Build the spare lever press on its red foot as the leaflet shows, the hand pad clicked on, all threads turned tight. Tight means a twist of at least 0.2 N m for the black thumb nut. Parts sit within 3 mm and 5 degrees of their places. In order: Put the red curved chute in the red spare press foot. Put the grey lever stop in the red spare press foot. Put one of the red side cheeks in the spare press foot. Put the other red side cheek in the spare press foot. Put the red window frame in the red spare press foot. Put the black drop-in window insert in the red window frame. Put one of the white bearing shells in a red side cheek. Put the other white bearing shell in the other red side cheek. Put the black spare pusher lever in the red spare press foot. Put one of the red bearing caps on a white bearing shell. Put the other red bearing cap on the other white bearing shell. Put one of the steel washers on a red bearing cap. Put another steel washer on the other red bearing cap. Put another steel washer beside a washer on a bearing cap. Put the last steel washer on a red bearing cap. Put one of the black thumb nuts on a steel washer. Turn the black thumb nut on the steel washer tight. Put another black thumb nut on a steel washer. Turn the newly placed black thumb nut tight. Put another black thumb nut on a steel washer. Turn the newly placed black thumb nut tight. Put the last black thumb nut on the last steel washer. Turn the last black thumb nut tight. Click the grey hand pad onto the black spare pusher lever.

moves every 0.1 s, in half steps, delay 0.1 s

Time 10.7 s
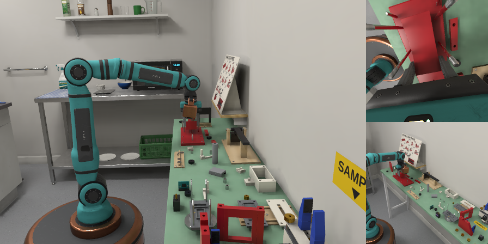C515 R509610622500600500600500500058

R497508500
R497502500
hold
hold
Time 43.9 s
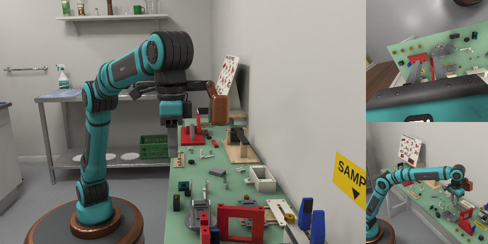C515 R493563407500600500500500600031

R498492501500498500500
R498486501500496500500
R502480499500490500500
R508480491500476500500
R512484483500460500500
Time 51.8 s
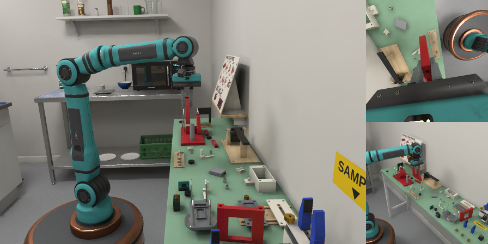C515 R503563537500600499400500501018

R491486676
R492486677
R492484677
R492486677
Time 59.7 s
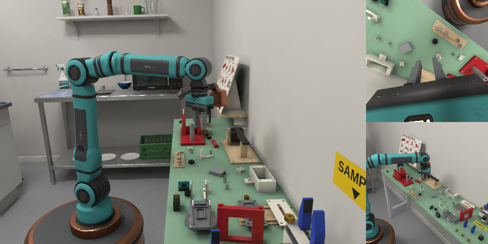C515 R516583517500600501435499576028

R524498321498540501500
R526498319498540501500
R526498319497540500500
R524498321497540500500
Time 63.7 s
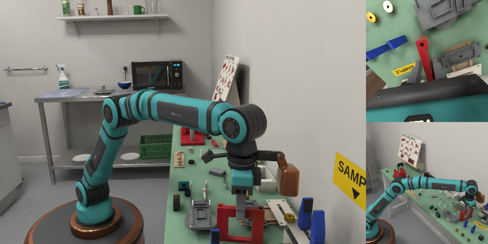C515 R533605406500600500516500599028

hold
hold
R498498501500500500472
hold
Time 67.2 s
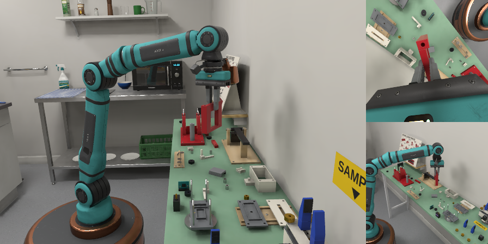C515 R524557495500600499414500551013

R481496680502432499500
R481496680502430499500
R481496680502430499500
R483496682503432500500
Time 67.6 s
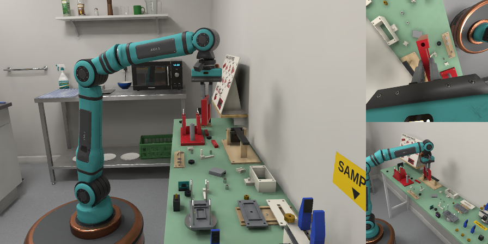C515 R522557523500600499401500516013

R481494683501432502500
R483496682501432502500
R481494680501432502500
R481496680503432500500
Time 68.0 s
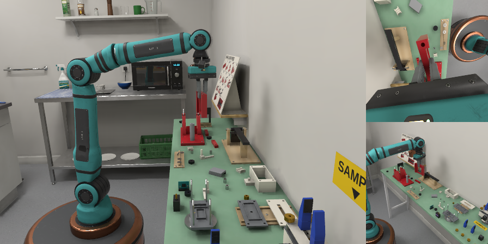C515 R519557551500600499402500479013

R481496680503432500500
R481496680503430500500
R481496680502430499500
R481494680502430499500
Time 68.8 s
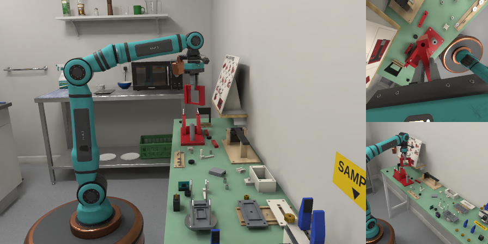C515 R513557607500600499443500418013

R481500680501432502500
R482508675503434500500
R482528662503438500500
R485550642503444500500
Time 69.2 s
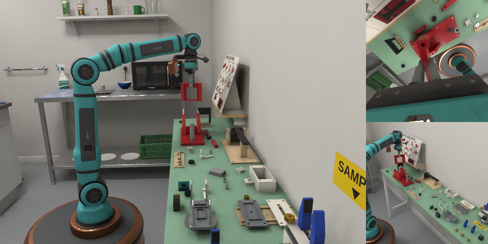C515 R511558635500600499476499403013

R488582607503458500500
R493608573501472502500
R496618541
R497614520500492500500
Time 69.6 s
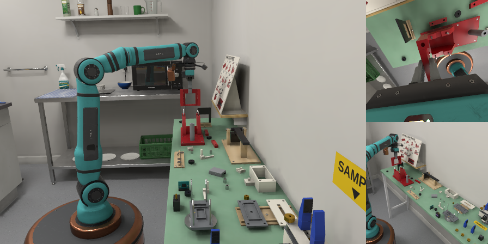C515 R509571651500600500499500400013

R498592507
R496568501
R497540500
R497522500
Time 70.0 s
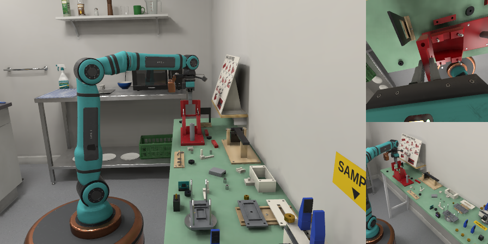C515 R509586653500600500501500400013

hold
hold
hold
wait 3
R496496495
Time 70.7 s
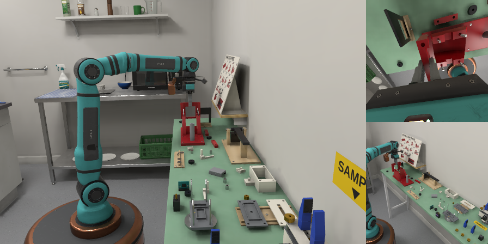C515 R509588653500600500501500400013

R498496494
hold
hold
R498498497
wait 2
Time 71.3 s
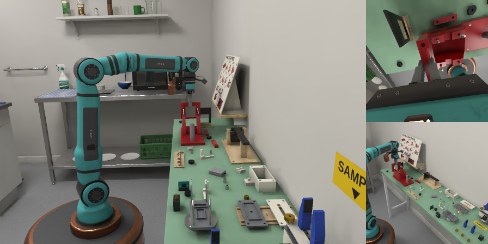C515 R509588653500600500501500400013

hold
R498502494
R498506491
R497512490
R497516490
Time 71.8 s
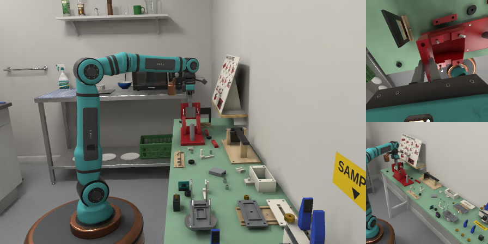C515 R509589652500600500501500400013

R497518490
R498520494
R498528497
R499538498
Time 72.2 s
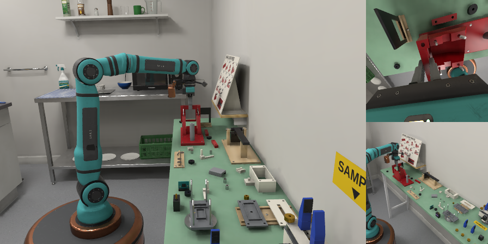C515 R509592651500600500501500400013

R498544497
R498540497
R496532498
R497522500
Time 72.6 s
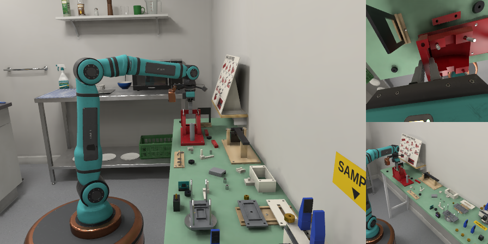C515 R509600651500600500501500400013

hold
hold
hold
hold
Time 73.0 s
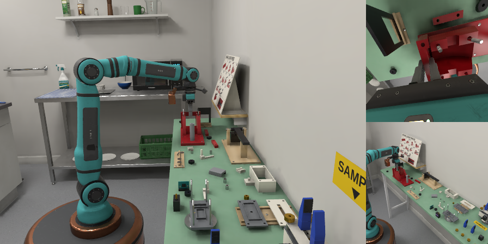C515 R509601651500600500501500400013

R498498497500500500510
R498498497500500500508
hold
hold
hold
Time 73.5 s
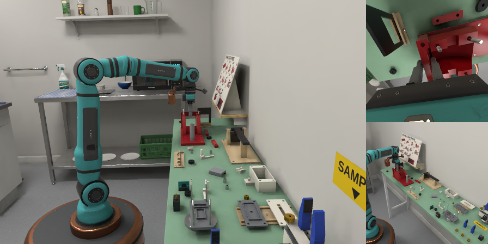C515 R509601651500600500501500400021

hold
R497494500
R497490500
R497480500
R500464500
R504440505
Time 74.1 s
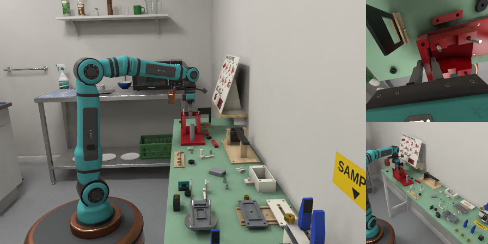C515 R509600651500600499501500400021

R511418512
R528402527
R546398543
R567414562
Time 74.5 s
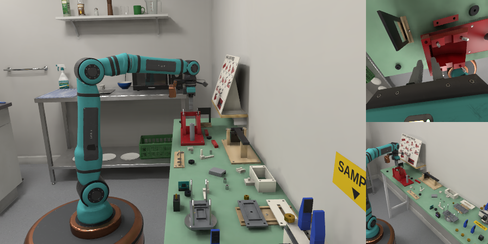C515 R511590653500600500501500400021

R579440573
R573478570
R560510560502500499500
R540530540
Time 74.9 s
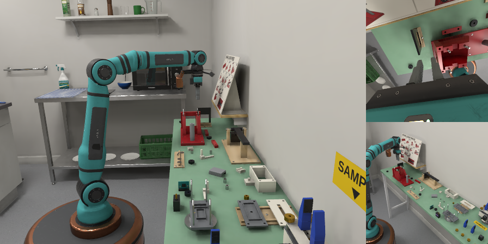C515 R523579664499600499501499400021

R523536523
R510528510
R502518503
hold
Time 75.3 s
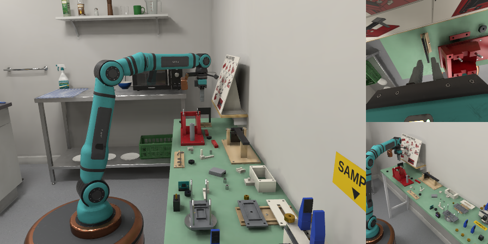C515 R527585668500600500501500400021

hold
hold
hold
R499508498500500500497
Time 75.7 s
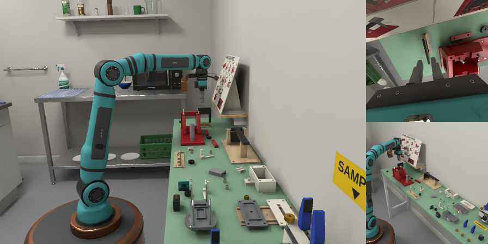C515 R527586668500600500501500400021

R498522497
R499544496
R499558496
R498558497
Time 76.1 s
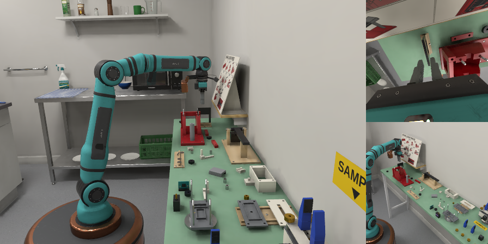C515 R527590668500600500501500400018

R499546498
hold
hold
R496502498
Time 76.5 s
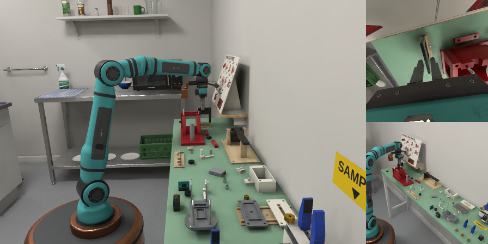C515 R528597668500600500501500400018

hold
hold
hold
R499498498500500500482
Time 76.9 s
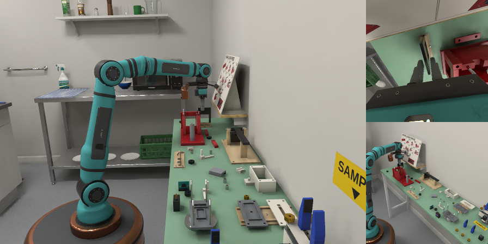C515 R527598668500600500501500400018

hold
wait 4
R497494500
R497492500
R496482498
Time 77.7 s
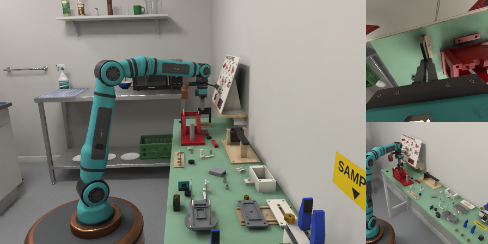C515 R528598668500600500501500400005

R496468495
R491446492
R485426487
R472406473500500497500
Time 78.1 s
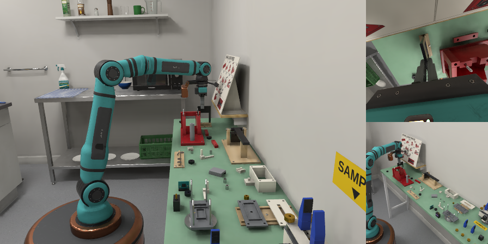C515 R527593668500600500501500400005

R457392460
R440386445499500496500
R428388435
R421400429
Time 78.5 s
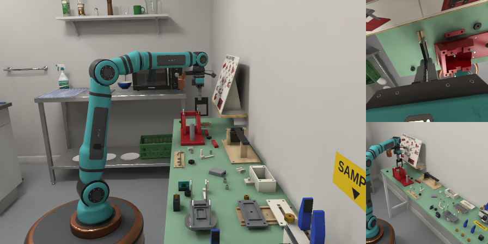C515 R522579663501600500501500400005

R421418429500500497500
R433452438
R445484451500502497500
R465508467
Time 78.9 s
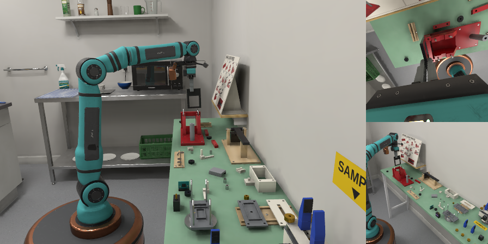C515 R510565652503600500501500400005

R477520480499500498500
R489518488
R494512495
hold
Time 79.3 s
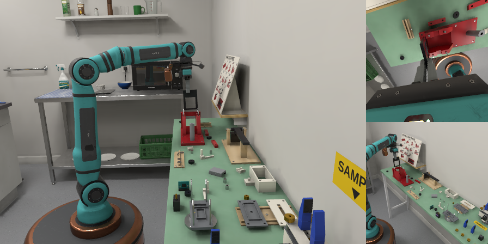C515 R506568648503600500501500400005

hold
hold
hold
R498502497
R498508497
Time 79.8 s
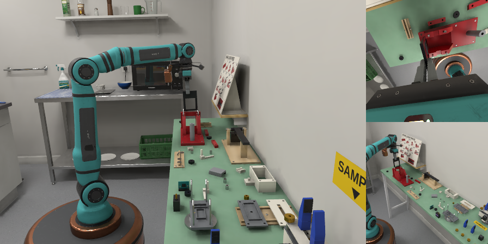C515 R506569648503600500501500400005

R498510497
R496510498
hold
R494504499
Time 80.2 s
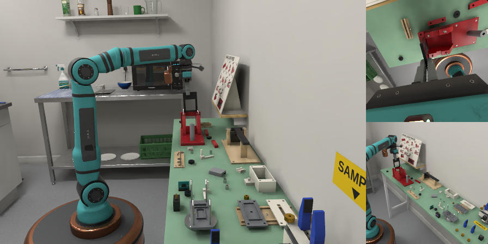C515 R506571648504600500501500400005

R497504500500500503500
R500508500501500504500
R503514500499500506500
R503522498499500506500
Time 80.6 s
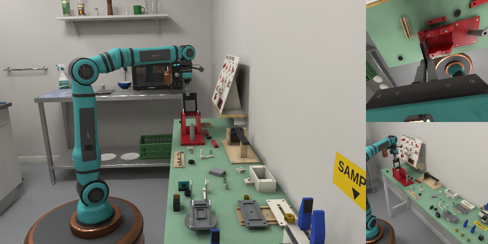C515 R506572648502600500501500400005

R502540499
R499558498
R497576500
R497586500
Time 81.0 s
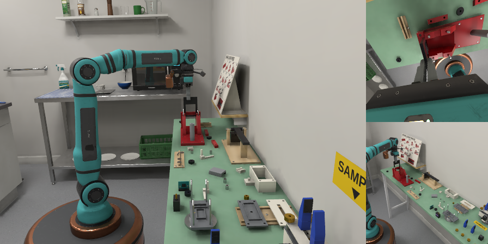C515 R506579648500600499501499400005

R497582500
R497570500
R497550500
R496532498
